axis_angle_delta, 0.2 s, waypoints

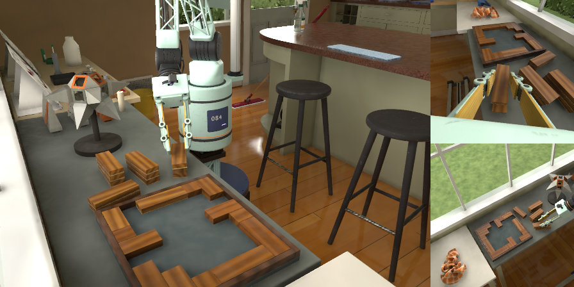R 637 -465 86, 72 -29 -63, -43 -90 -7, 43. Base. Camera 1561 -887 581, -77 47 -44, 53 85 -2

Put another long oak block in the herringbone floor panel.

position: 2.6 -1.4 1.5; rotation: 0.84 0.27 -0.48 8.0; gripper: 3.4
base: 0.0 0.0 0.0
